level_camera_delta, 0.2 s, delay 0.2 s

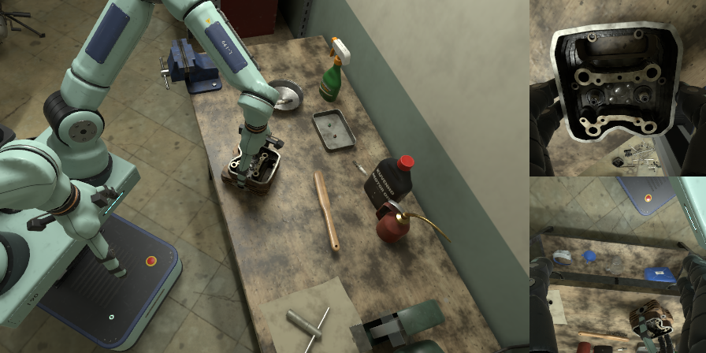R -268 747 276, 16 99 6, -36 0 93, 152, tips 0 -92 177, 15 90 179, -15 90 179. L 40 915 578, 0 100 0, -38 0 -92, 126, tips 0 75 177, 15 -72 178, -15 -74 178. Camera 988, 8 86 50, 100 -9 0

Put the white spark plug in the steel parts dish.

R499500500t500500500i500500500m500500500 L499499499500499500502t500501500i500499500m500499500
